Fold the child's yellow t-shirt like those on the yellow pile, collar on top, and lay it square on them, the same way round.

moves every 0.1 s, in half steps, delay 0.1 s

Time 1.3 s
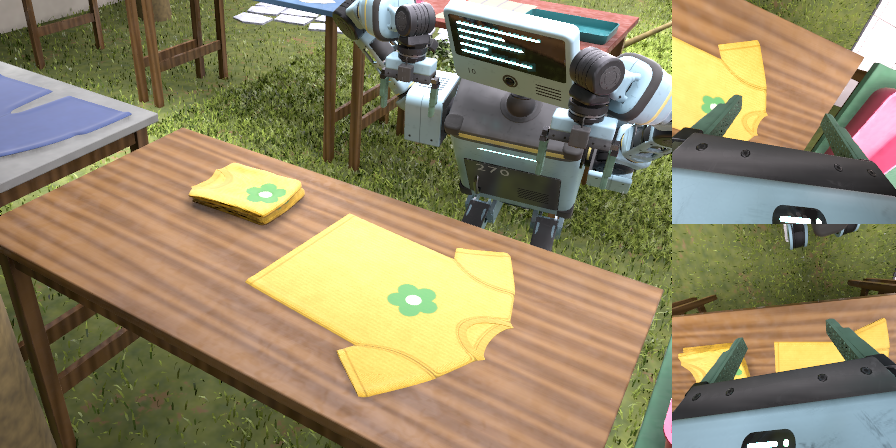C533 R547663631500600499590500456110e517626700 L617658539501600500590499456110e679638568

hold
R497502497500504500500 L497504503500498500500
R491506491500510500495 L493508505500496500496
R487510486500514500500 L491514509500496500500
R484512483500516500497 L489516509500494500497
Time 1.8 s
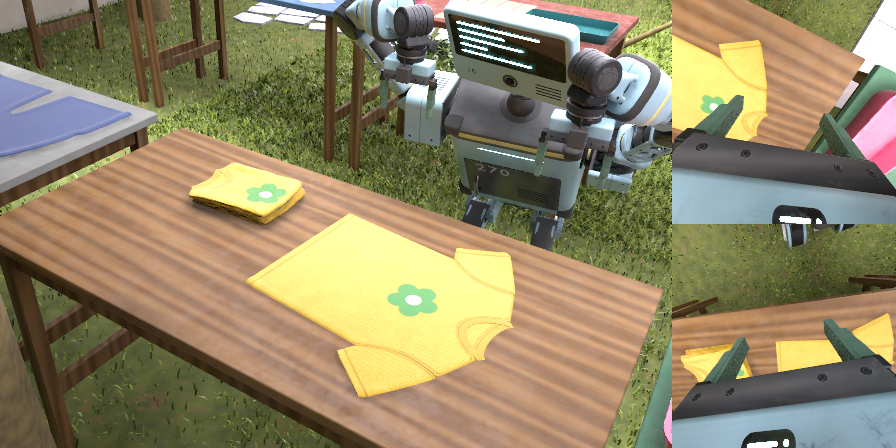C533 R545664629500600499587500451105e517626699 L616660540501600500591499458106e679639568

R483514481500518500500 L487518510500494500500
R483516481500520500496 L486520513500492500496
R482518479500524500500 L486522513500492500500
R479518477500526500496 L484524514500492500496
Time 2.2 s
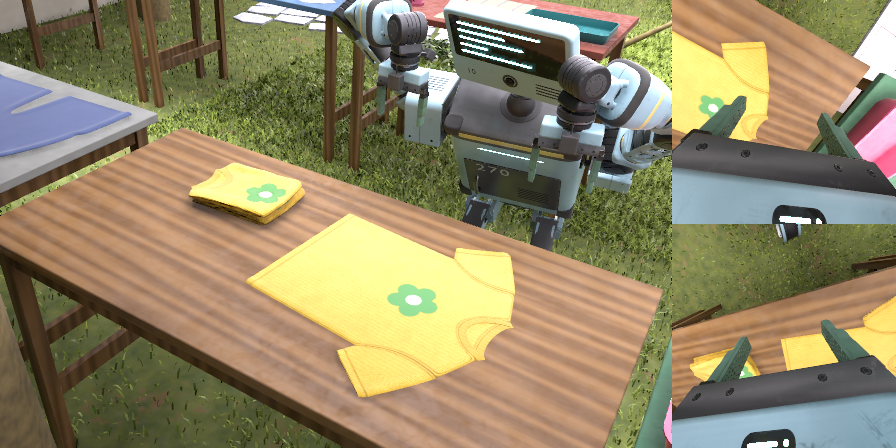C533 R541667625500600500578500438098e517626697 L613664543501600500593499463099e679640567

R478520475500526500500 L484528514500492500500
R478524475500528500495 L483530516501490502496
R478526475500530500500e487512480 L483530516501490502500
R475526474500530500495e476520476 L481532517500490500495
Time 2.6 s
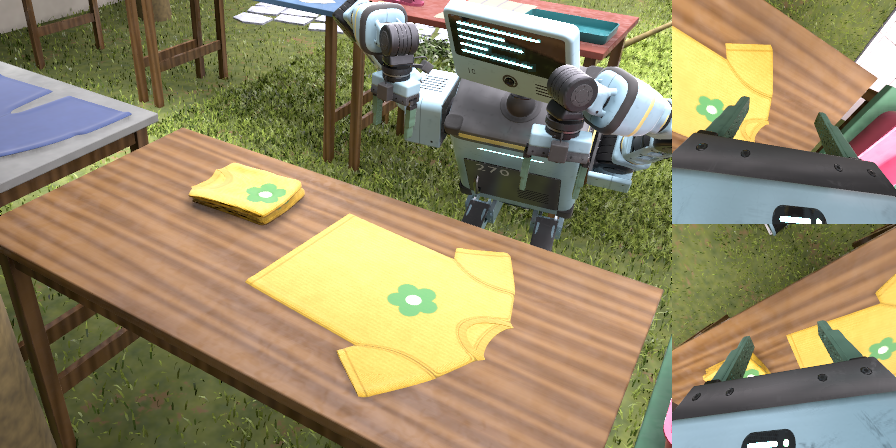C533 R537672620500600500563500423089e516626693 L609670546500600500595500470091e680642566

R473530475500532500500e481516478 L479534518500492500500
R475532474498532501494e492506482 L479534518500492500495
R478532475498534501500e492508482 L483536516500492500500
R477532473500534500495e486514478 L481538517500492500495
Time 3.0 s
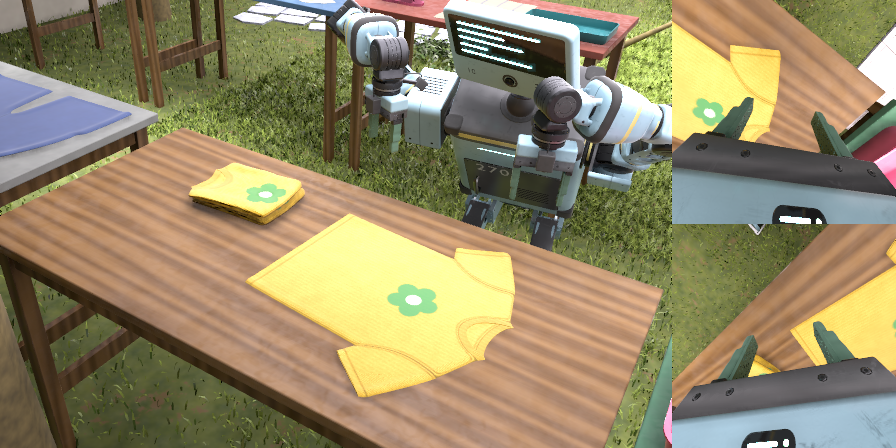C533 R531679614500600499542499409078e513629689 L605678550501600500597499476081e678643565

R475536474500534500500e485516476 L481540517501492502500
R476536476500534500494e488516479 L481540517501492502495e492524486
R480536478500536500500e491514480 L483540516500492500500e489528485
R481538476500536500495e488514479 L483540516500494500495
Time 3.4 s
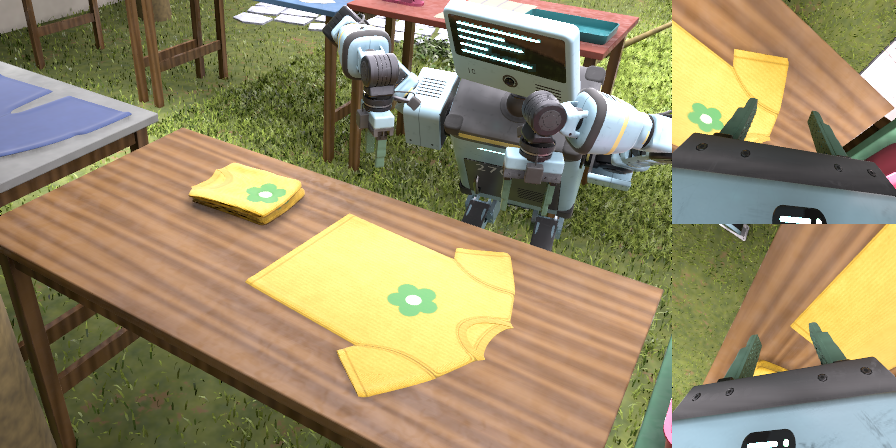C533 R526687609500600500517500401067e510632684 L601687554500600500598500482071e677648562

R481538478500534500500e490512478 L483540516500496500500
R480538480500534500494e489516481 L483540516500496500495
R481538482501532502500e490516483 L485542515500496500500
R483538481499532503496e488516483 L486538513500496500496
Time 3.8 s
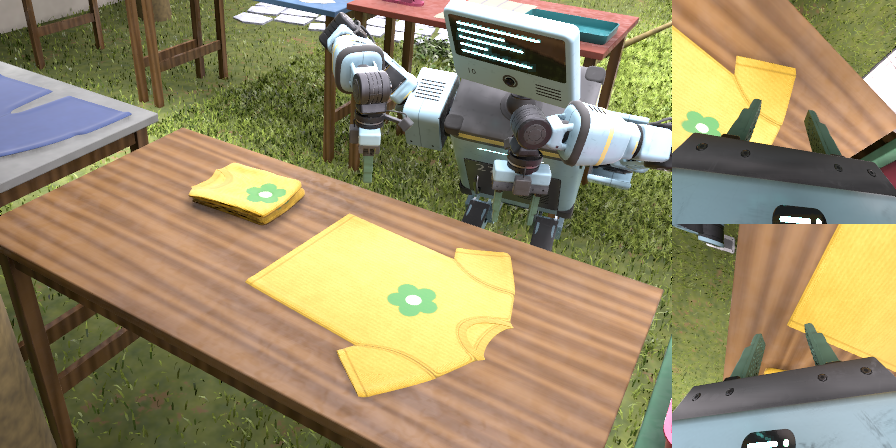C533 R522695604500600500492500400056e508635680 L598696557500600500599500485061e675651561

R486536482498532501500e489516485 L486538513
R485536485500530500496 L487538515
R485536487500530500500e494514485 L489538514
R490532487500528500500e487520486 L490534511500500500496
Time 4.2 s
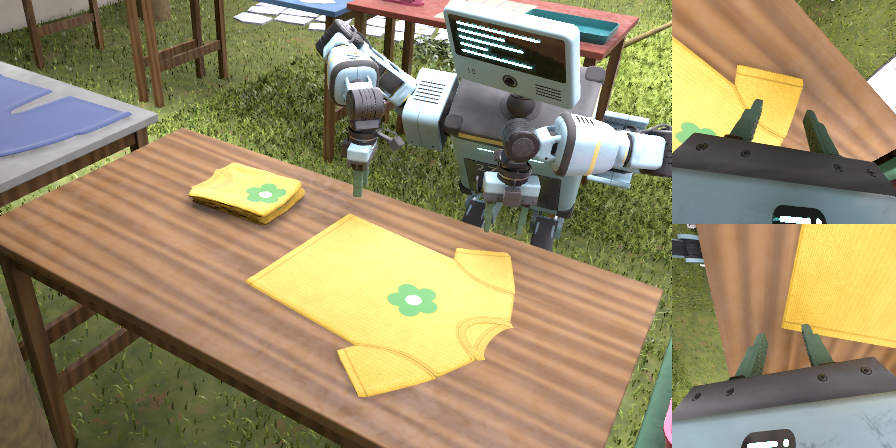C533 R518703601500600500468500405048e506638676 L595704560500600500599500486057e672654560

R491532489500526500500e486520489 L491532510
R490532491500524500496 L491530509
R492532492500522500500 L492530508
R494530492498520501500 L494528507
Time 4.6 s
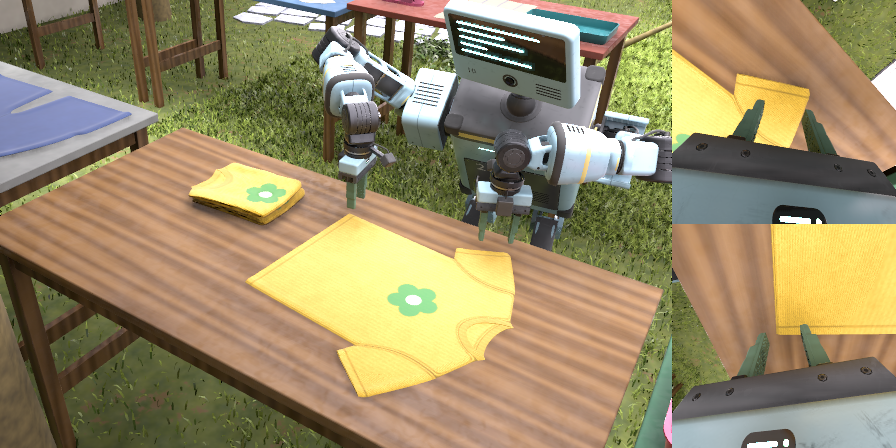C533 R516710599500600500451500413044e504642673 L593711563500600500599500486053e670656559

R495528493500518500500 L496526506
R494524496500516500500 L496524506500500500497
R496522495500514500500 L495520504
R498520495500512500497e493514494 L495518504
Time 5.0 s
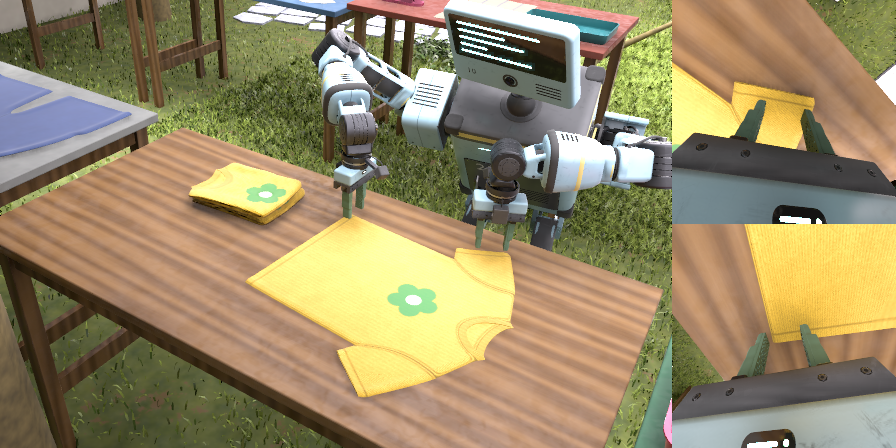C533 R515716597500600500441500420044e504643671 L592716564500600500599500486050e669659558

R497514497500510500497e492514497 L497512503
hold
hold
hold
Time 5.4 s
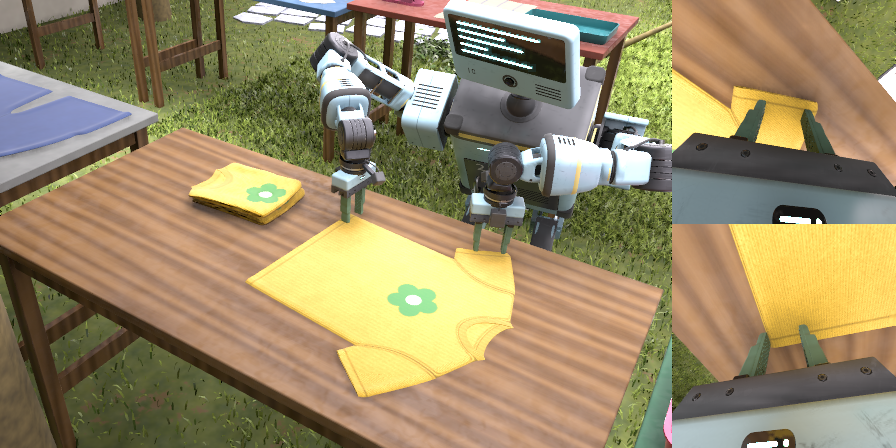C533 R515718597500600500437500422041e503644671 L592717564500600500599500486050e669659558

hold
hold
R499498498 L500498491500494500500
R498498495 L498494481501488502500
R495500493 L499492474501484502500
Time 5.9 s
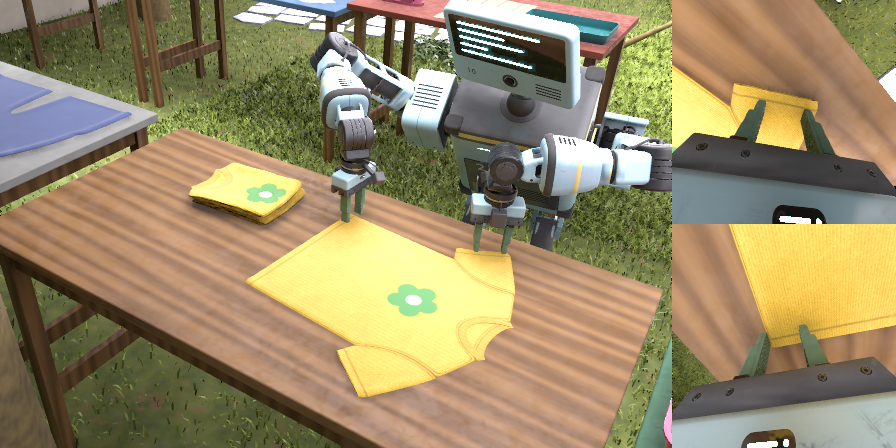C533 R515717597500600500437500422041e503644670 L592717562500600500600500490050e669659558

R492500492500500500503 L500492470500482500500
R491498491 L498492466500478500500
R493498490 L496492462500476500497
R492500488 L498494457500474500500
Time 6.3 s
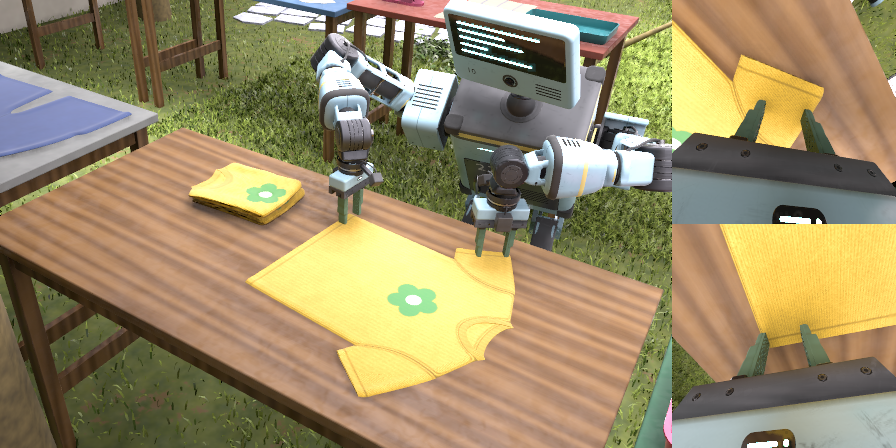C533 R513717595500600500437500422044e503645669 L591715555500600500600500506050e669659558

R490500487 L499494454500472500500e495496502
R490500487e497510493 L498496451500470500500e493496503
R490500487500498500503e494514492 L496496451500468500500
R488500488 L497498449500468500500
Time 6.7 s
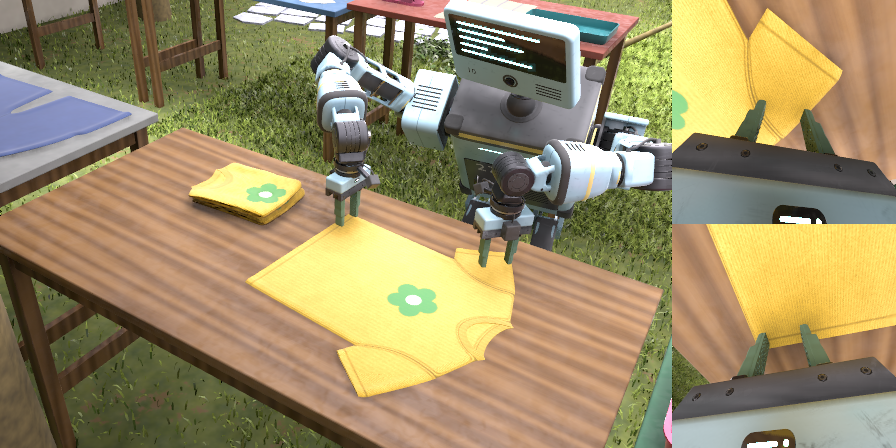C533 R511717592500600500438500422047e503646667 L591714545500600501596500529047e667659559

R488498488 L499500448500468500500
R490500487 L499504448500468500500
R490502487 L497504449498468501500
R490504487 L498506451498468501500
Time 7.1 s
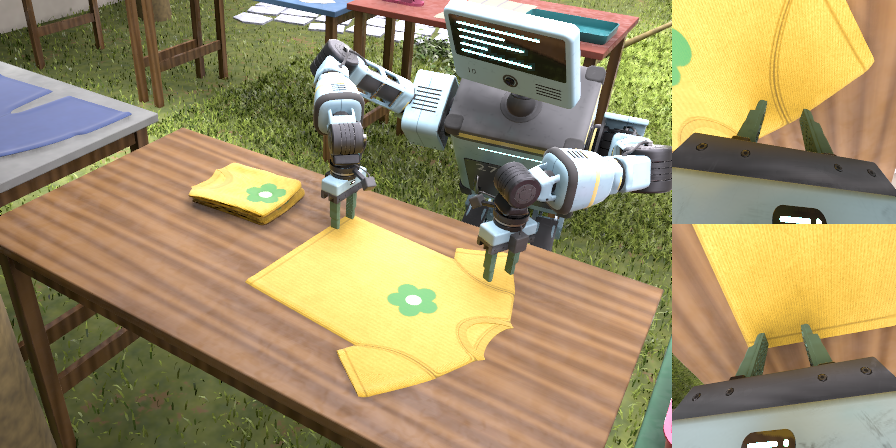C533 R508717589500600500438500422047e503647665 L590715533500600500586500551047e663661559

R490502487e495514493 L498508455500470500500
R491502489 L497510458500472500500
R491504491 L497510460500474500500
R494504492 L498510466500478500500
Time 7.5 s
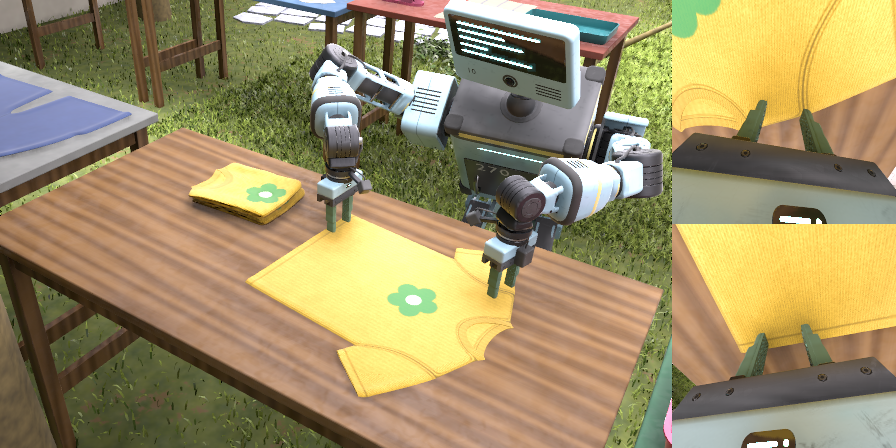C533 R506718587500600500438500422047e503649662 L589716524500600501573500568047e658664559

R494502492 L500510470498480501500
R495502493 L499510474498482501500
R496502495 L499508478500486500500
R497502497 L499504487
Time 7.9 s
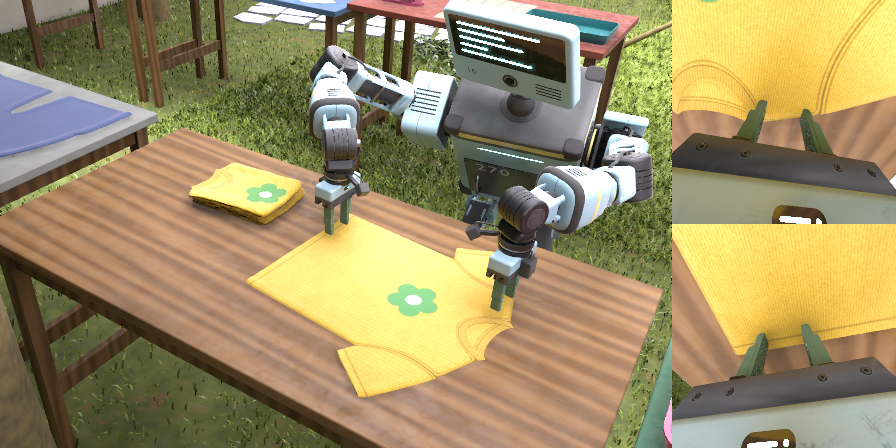C533 R505718585500600500438500422047e503650661 L589718518499600500563500577047e655667560

hold
hold
hold
R500504500 L500502500
R500508500 L497506503
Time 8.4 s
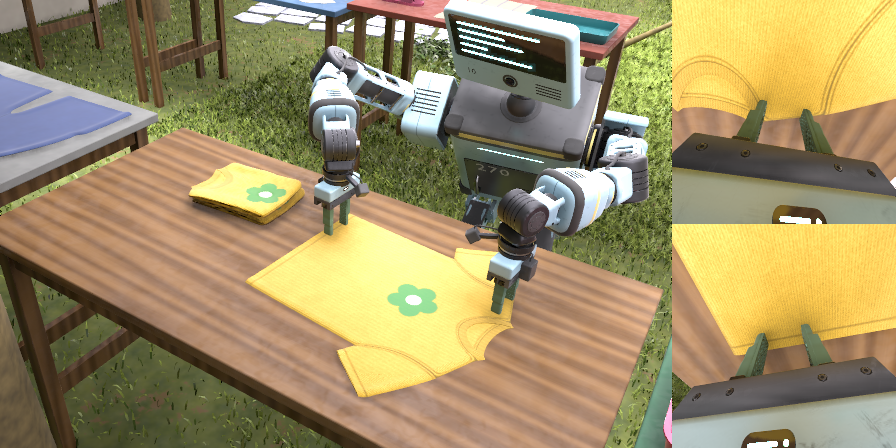C533 R505718585500600500438500422047e503650661 L589719518499600500563500578047e654667560

R500510500 L495510504
R500510500 L495512504
R500510500 L496512502
R500508500 L498508501500498500500
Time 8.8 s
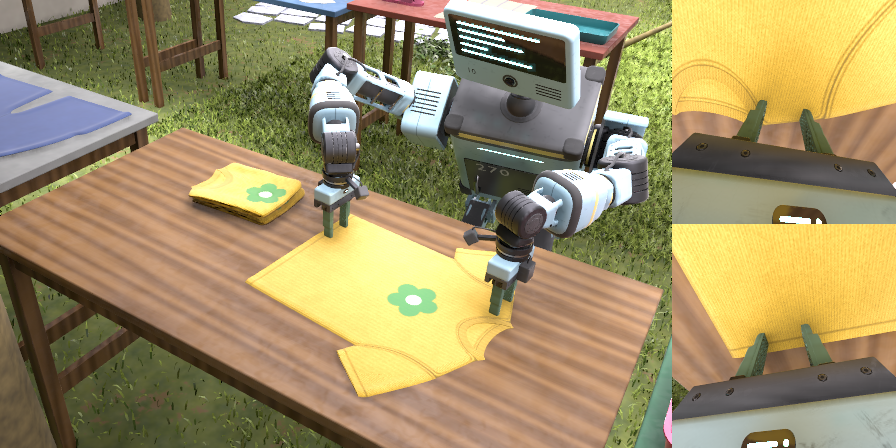C533 R505721585500600500438500422047e503651661 L588721518499600500563500578047e654668560

R500508500 L500506500
L500506500
L500508500
hold
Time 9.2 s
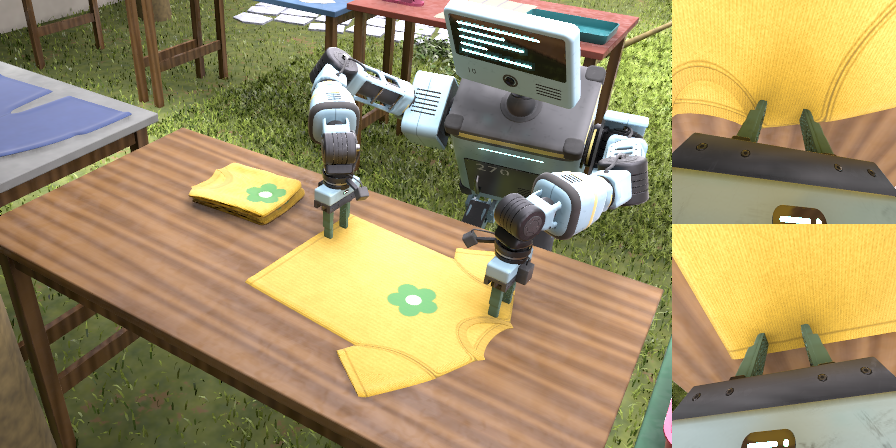C533 R505721585500600500438500422047e503651661 L588722518499600500562501578047e654669560

L499508498
hold
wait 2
R500508500500500500494 L500508500499500498494
hold
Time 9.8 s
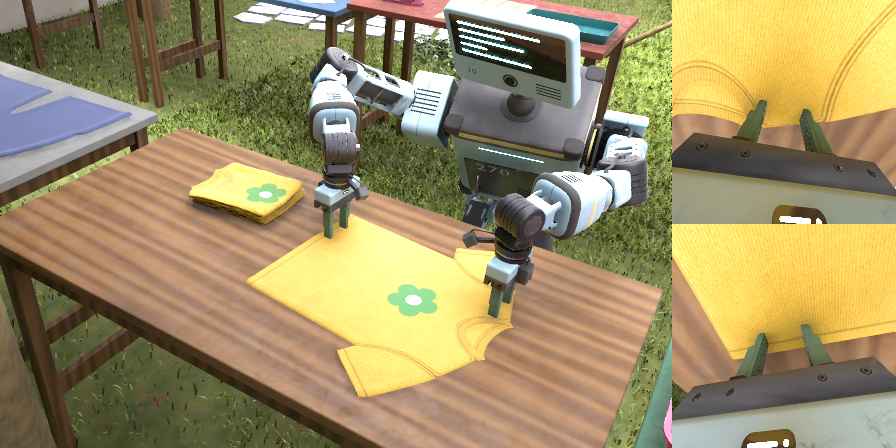C533 R505721585500600500438499422047e503651661 L588722518499600500562500578047e654669560

R500506500 L499506498
hold
R500506500502500499495 L499506498500500500495
hold
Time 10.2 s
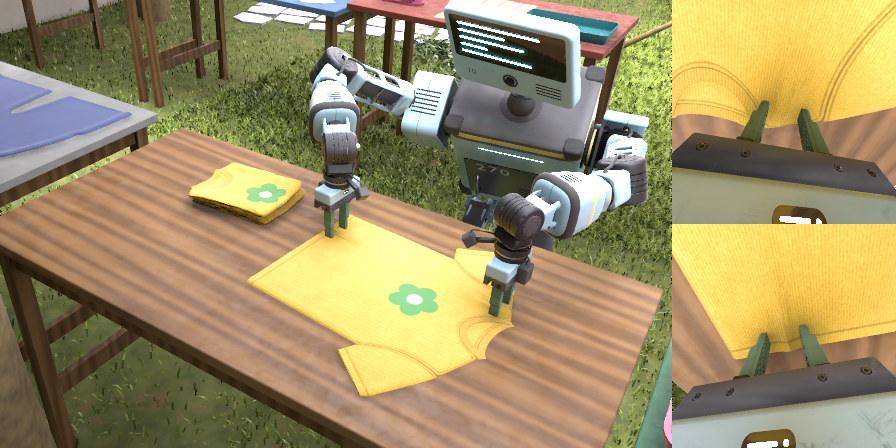C533 R505721585500600499438499422037e503651661 L588722519500600500562500578037e654669560

R498508501
L500508500
R500506500500500500495 L499508498500502500495
hold
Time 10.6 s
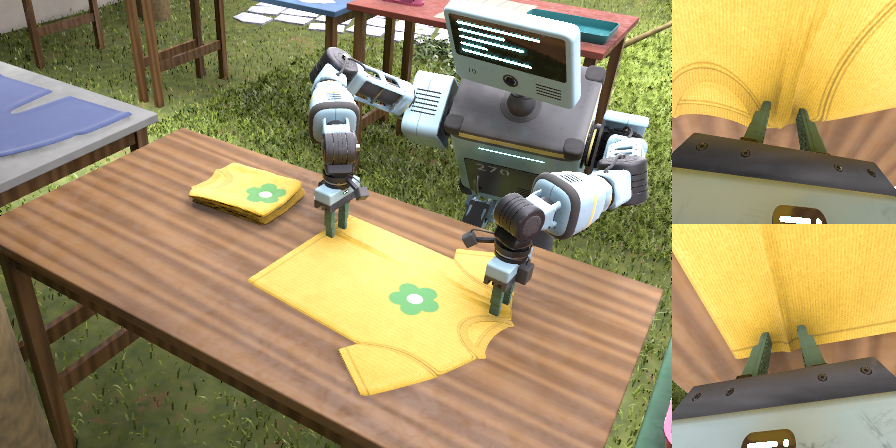C533 R505721585500600499438499422032e503651661 L588722519500600500563500578032e654669560

R498508501 L499506498500500500500
hold
R500508500502500499494 L499508498500500500495
hold
hold
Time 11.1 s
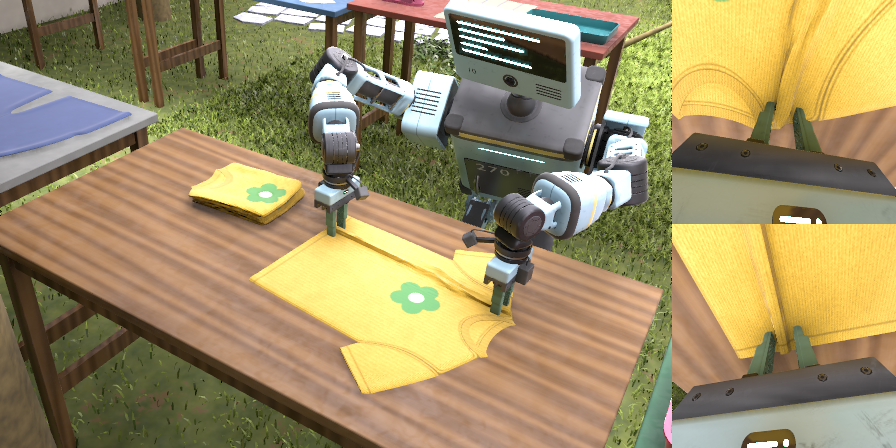C533 R505721585500600500438500422026e503651661 L588722518499600500563500578027e654669560

hold
R500506500500500500495 L500508500500500500494
hold
R498508501
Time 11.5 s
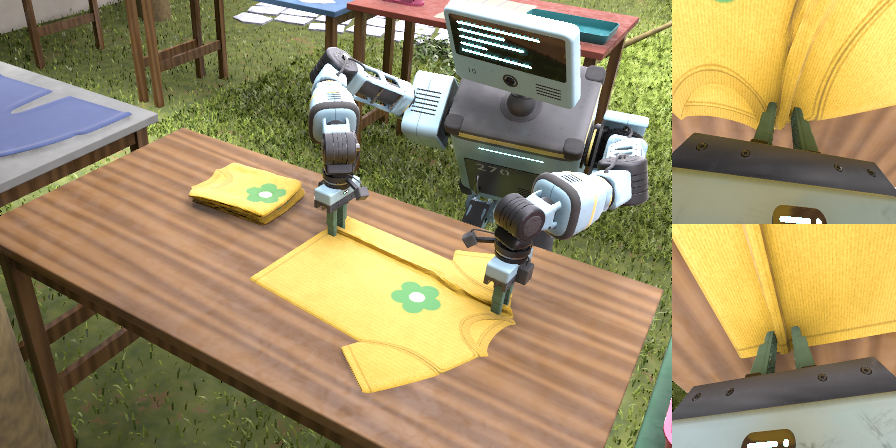C533 R505721585500600499438499422022e503651661 L588722519499600500562501578022e654669560

hold
R500508500502500499495 L499508498500500500495
hold
hold
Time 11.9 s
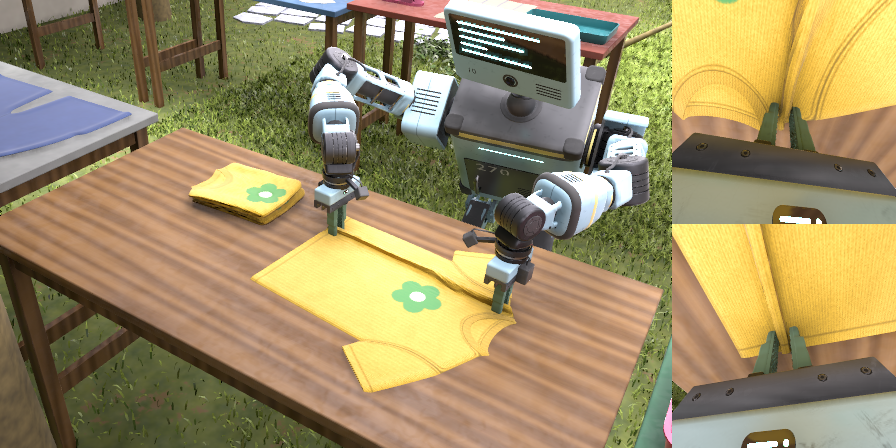C533 R505721585500600500438500422017e503651661 L588722519499600500562501578017e654669560

hold
R498506501500500500494 L499508498501500497495
hold
R500508500
R500508500
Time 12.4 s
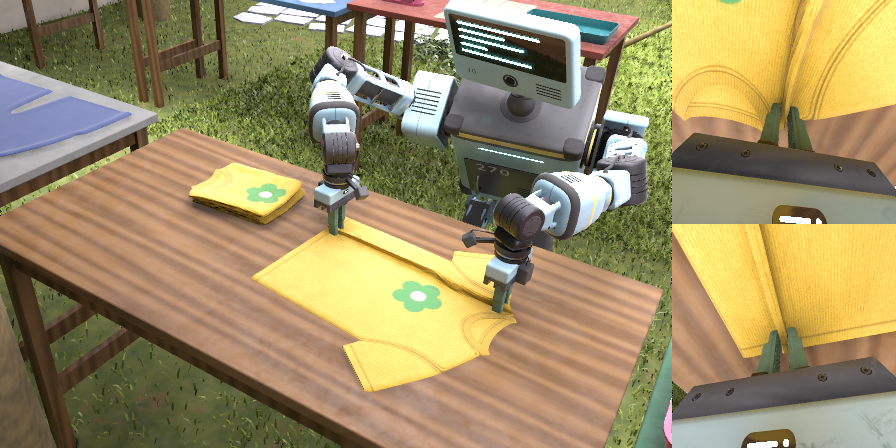C533 R505721585500600499438499422012e503651661 L588722518500600500562500578012e653669560

R500508500503500501494 L500508500500500500494
R500508500502500499494 L500508500500500500494
R500508500502500499500
hold
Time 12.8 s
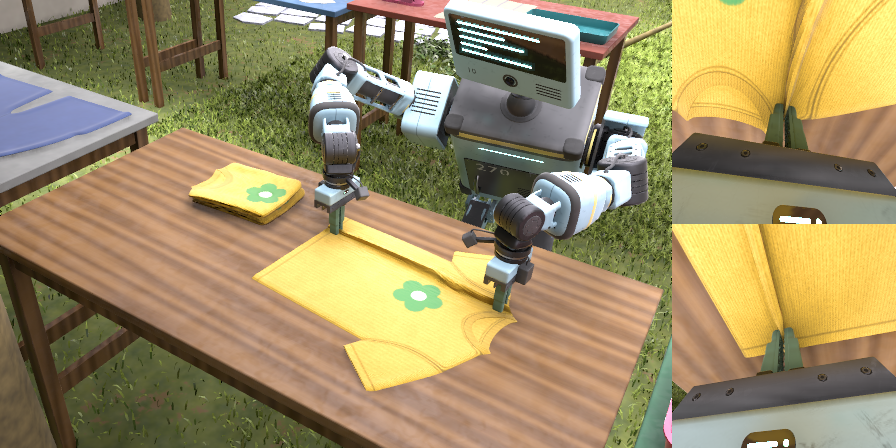C533 R505721585500600499437500422004e503651661 L588722518499600500562501578005e654669560

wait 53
R500502500 L501502497
R500498500e495508502 L501494497501502497500
R499492498e493512503 L501488497
R497486497e496506502 L499482498
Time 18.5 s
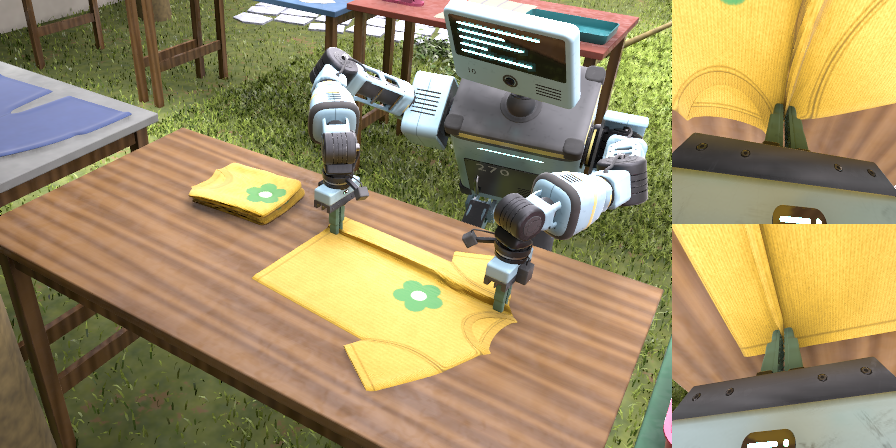C533 R505720585500600500438500422004e502652661 L588721518500600500563500578005e653668560

R498480496 L499476498
R498478496 L498472496
R498480495 L500472496
R496480491 L499470494
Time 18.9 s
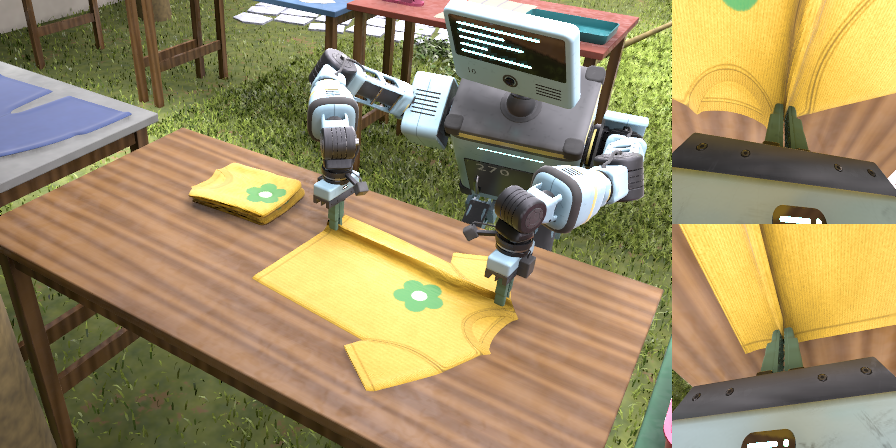C533 R505716585500600500437500422004e503651661 L588715517500600500563500578005e651666562

R495478489498498501500 L499466492498498501500
R494476487497498503500 L497464493496498502500
R491476484495498504500 L498462490495498504500
R492476482493498505500 L498462490493498505500
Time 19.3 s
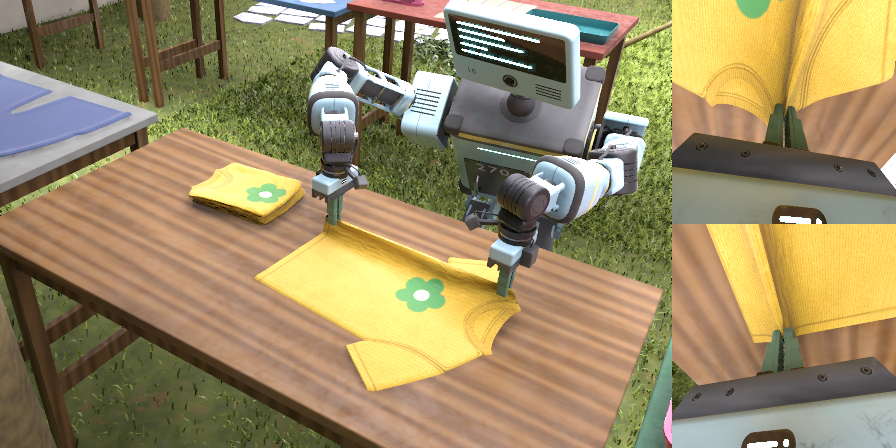C533 R503711582499600499438498421004e504649659 L588708516499600499562502578005e648664564

R488476479492496506500 L497460488492496506500
R488476477492496506500 L496458486492496506500
R489476474492496506500e500506496 L495456485492496506500
R489476474490496507500e495514493 L495456485490496507500
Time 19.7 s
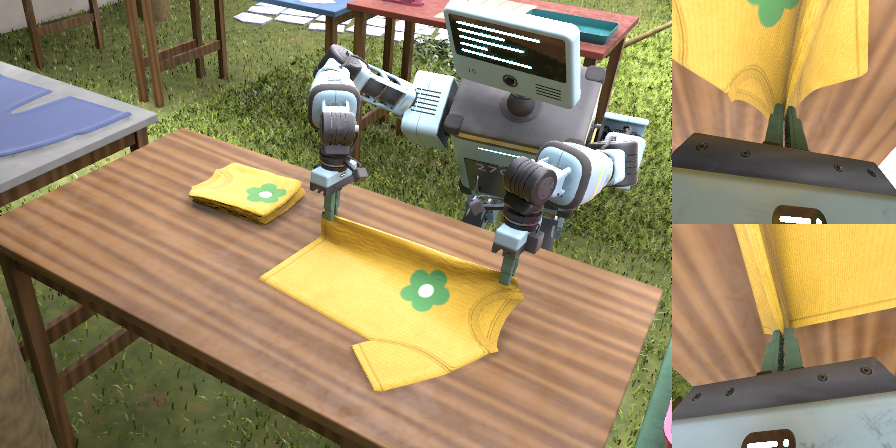C533 R501706577495600493441491420004e505649658 L587699513495600493560509580005e647660566

R487474475491498509500e499508494 L496456486490496507500
R489472476492498508500 L496456486492498506500
R491472475492498506500 L494456487492498506500
R489474476492496506500 L494460485492498506500
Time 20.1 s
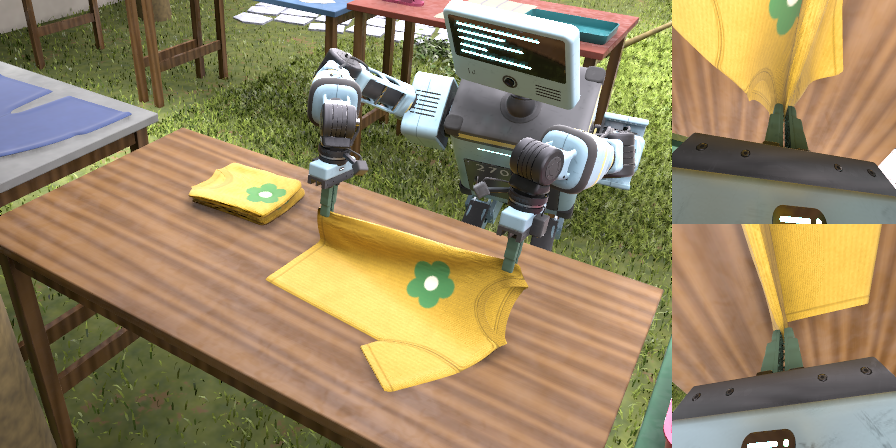C533 R499700572490599486443483420004e506649656 L586689510490599486558517580005e645657569

R491474480493498505500 L494462487493498505500e440504538
R492476482493498503500 L497474493495498502500e450504531
R492484488495498502500 L497488499
R498494495
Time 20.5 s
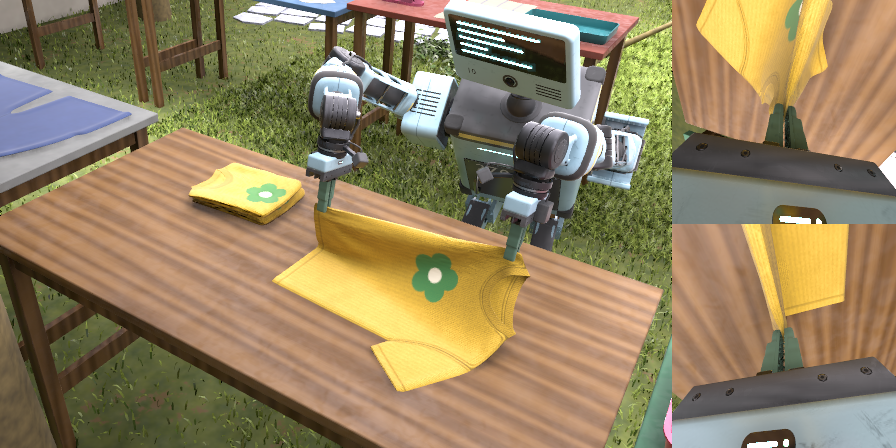C533 R496694568487597481445477420004e507648655 L585682508488597481556522580005e637657574

R501498497
hold
hold
R500500500
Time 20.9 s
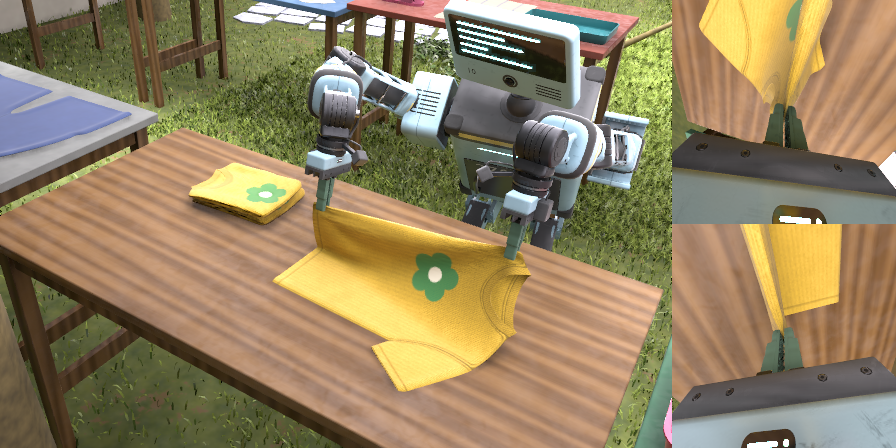C533 R496694567487597480445476420004e508648655 L585682508488597481556522580005e637657574

hold
hold
hold
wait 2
R499496498498500501500 L500494496497498503500e524488485
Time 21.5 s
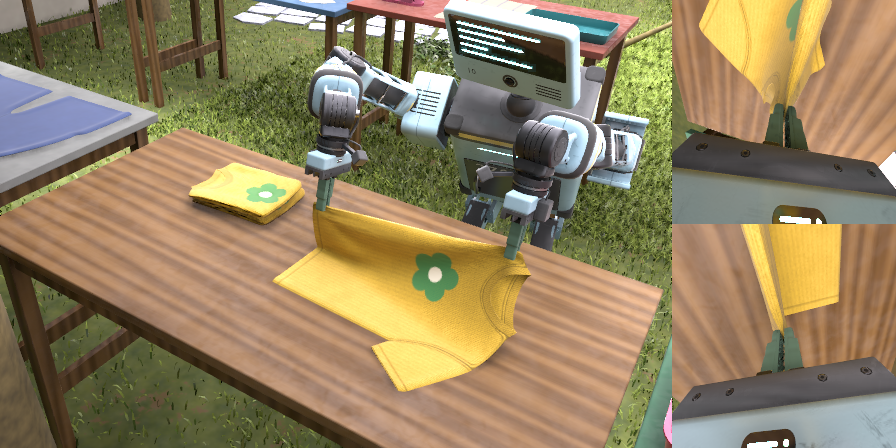C533 R496694567487597480445476420004e508648655 L585682508488597481556522580005e637657574

R498492495497498503500 L498488496496496506500e547480477
R497488493495498504500 L500484496494496507500e544480481
R496484491492500506500 L497480493492498506500
R493484490490500507500 L496476491490500507500
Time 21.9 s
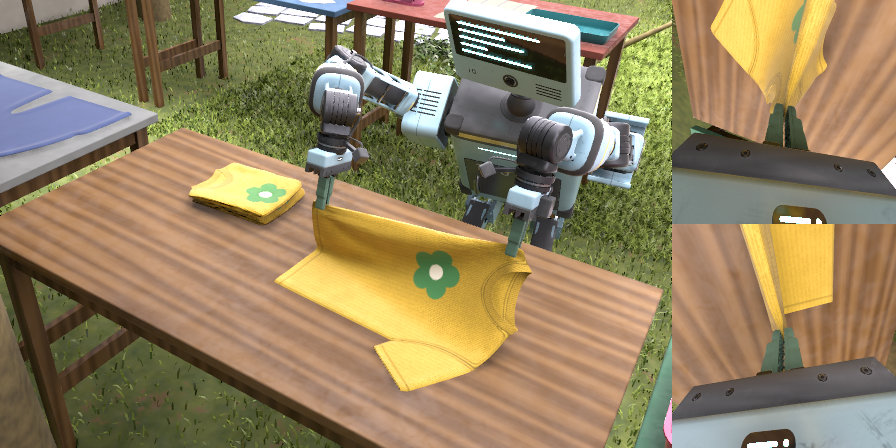C533 R496692566484596477447472420004e508647655 L585679507484596477553528580005e645653570

R494480487488498508500 L496472491488500508500
R496480486488498508500 L498472490486498508500
R494478485488498508500 L495470489487498510500
R492478486488500508500 L493470490489500509500
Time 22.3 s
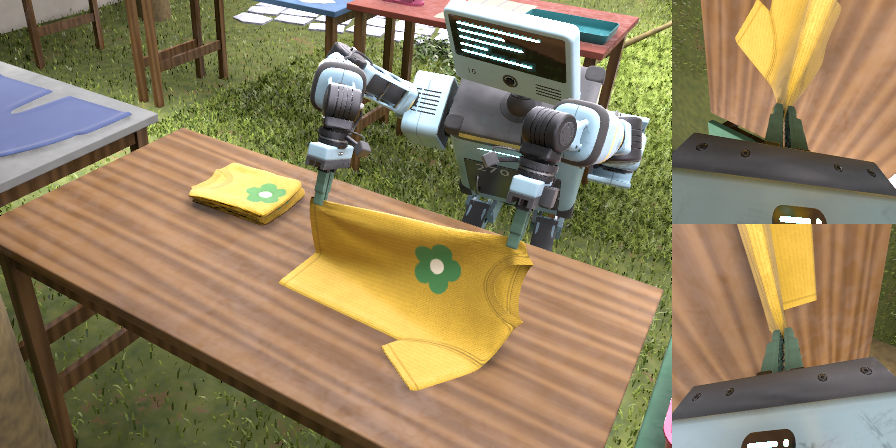C533 R495687563479592468450462423004e508645657 L584673505478592468550539577005e651649569

R494478487488500508500 L494472492488500508500
R495482489488498508500 L497474493488498508500
R496484491490498507500 L499478492490498507500
R496488491492500506500 L497482493493500505500
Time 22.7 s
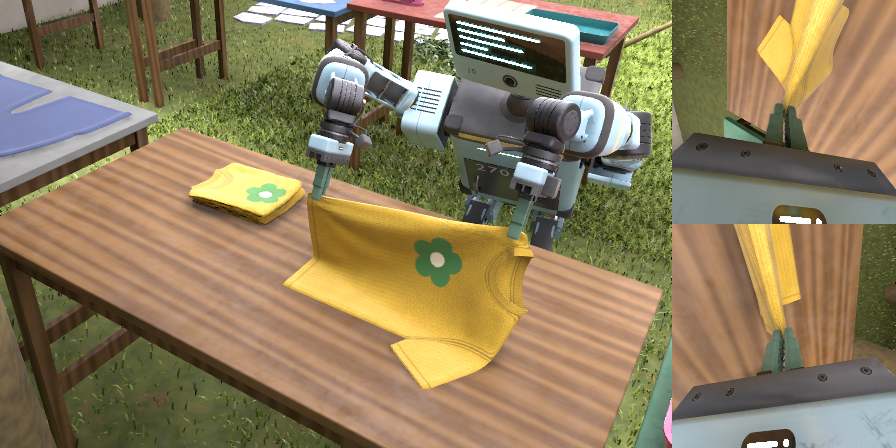C533 R493683560475588460453453426004e508644658 L583668503474588460547548574005e654647569

R497490493 L498486495495500502500
R498494496496500502500
R500498500498500501500
hold
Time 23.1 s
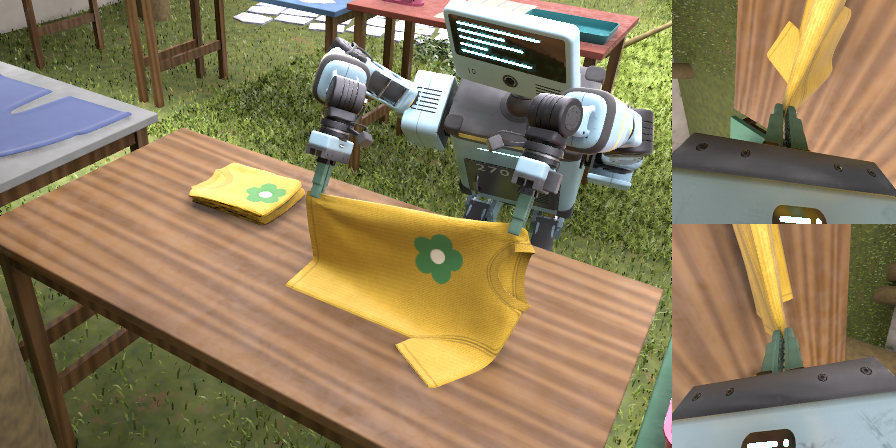C533 R493682559473586458453450427004e508644659 L582666502473587458547550573005e654646569

hold
hold
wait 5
R501504502 L502504504
R502508505 L503510507
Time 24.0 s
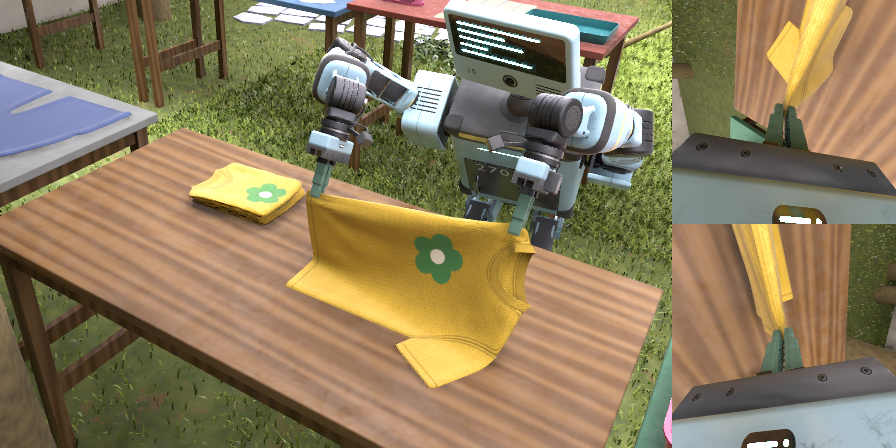C533 R493682559473587458453450427004e508644659 L582666502473587458547550573005e655646569

R504512509500498500500 L506514508
R504512509 L506518508500498500500
R504514509 L507520510
R507514510 L508520512
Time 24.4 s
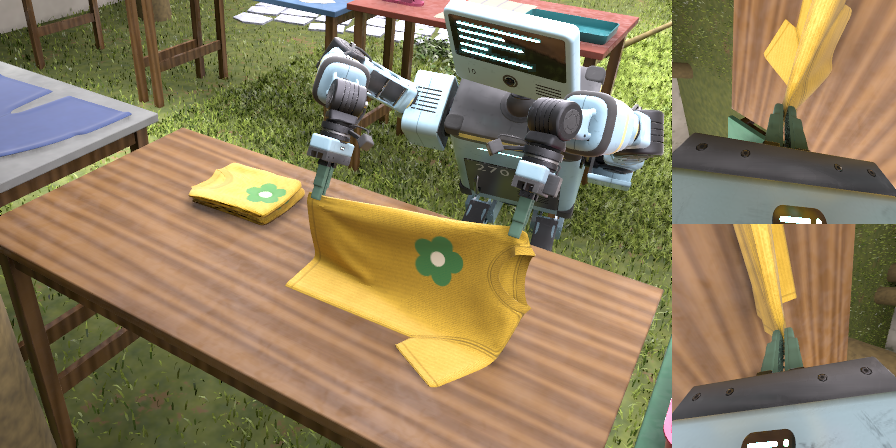C533 R494684561473587458454450427004e507644661 L583670504473587458546550573005e661646567

R508516512 L510520513e529504487
R506516513 L509522516e529514483
R506518515502498499500 L508524518500498500500e529520481
R506518515 L511524519e527518482
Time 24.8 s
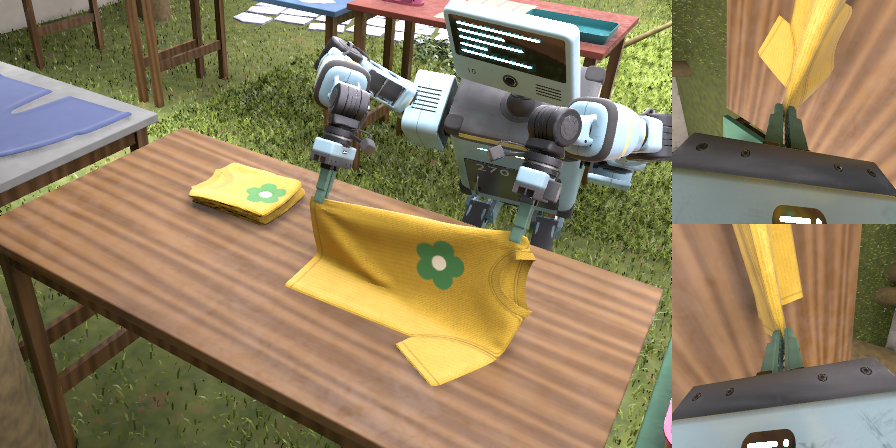C533 R495688564473587458454450427004e505645664 L585674507473587458546550573005e667648564

R507518516500498500500 L512524521e529520483
R508520518 L512526523502498499500e525526482
R508522518500498500500 L513526525e526526484
R509522520500498500500 L514526527500498500500e527516488
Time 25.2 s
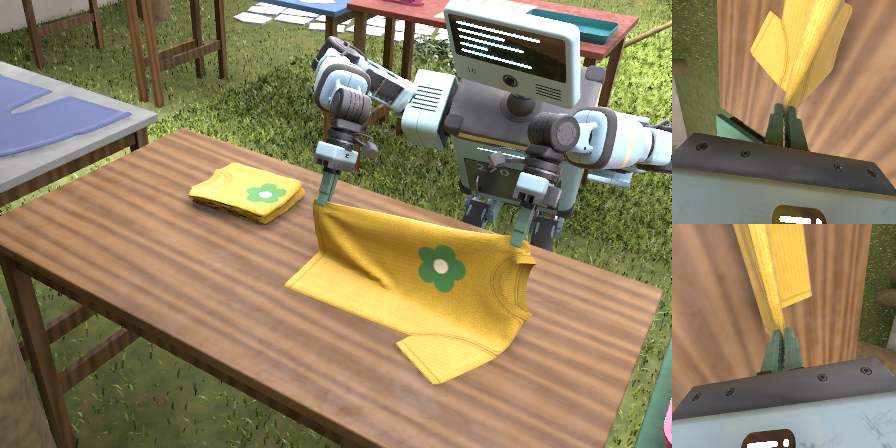C533 R497692567474587457455450426004e503646668 L588680512474587458545550574005e673653560

R510520522500498500500 L515524528500498500500e529510491
R510520522500498500500 L515526528500496500500
R512522521500496500500e487514519 L515528528e525516491
R512522521 L516528530500498500500e526524489
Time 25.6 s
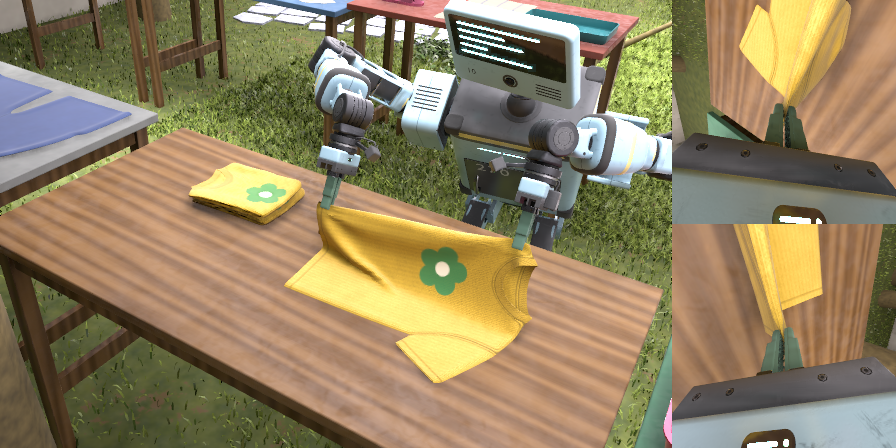C533 R499697572475587457457450425004e501648672 L591685518475587457543550575005e679656558

R511522524500498500500 L518528531500498500500e524522489
R511522526500498500500 L518528531500498500500
R511520526 L516530532502498499500
R511520526502498499500 L516530530502498499500
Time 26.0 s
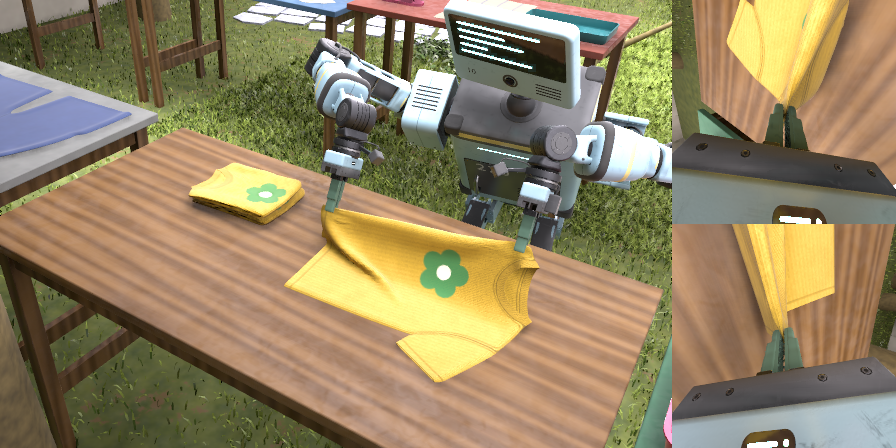C533 R502702577476587456458450424004e499650677 L595691525475586456542550575005e685660556

R513520525 L516528530500498500500
R512520527500498500500 L516528532500498500500
R512518527 L516528532500498500500
R511516526500498500500 L516528530
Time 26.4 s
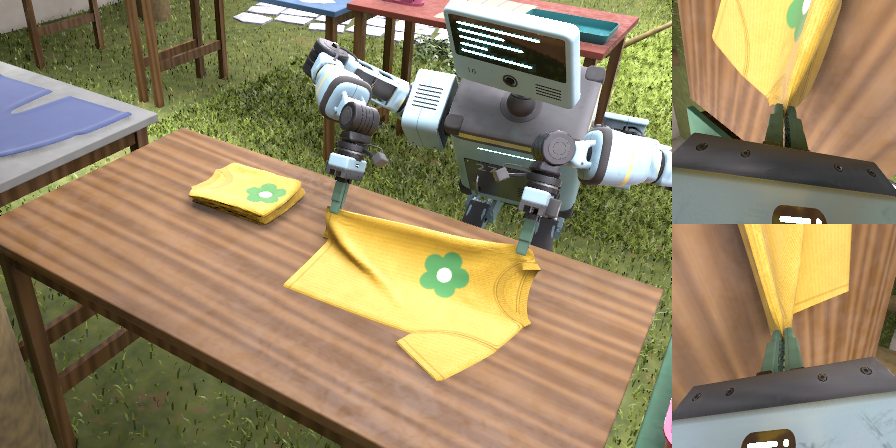C533 R505706583477587456459450424004e497651681 L599698532476586456541550576005e689662556

R513516525 L516528532502498499500
R514518527500498500500 L516528532502498499500
R512516527 L516526530500498500500
R511514526500498500500 L516524530
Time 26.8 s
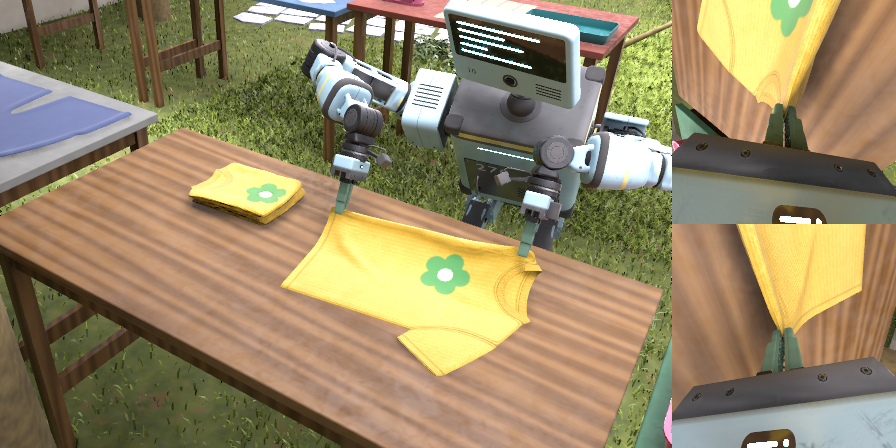C533 R507710588477587456460450423004e496653686 L602704539476587456540550577005e692664555

R511512526 L516522530500498500500e512500501
R513514525502498499500 L515524528e510498502
R513512525 L515522528
R511510524 L514520527
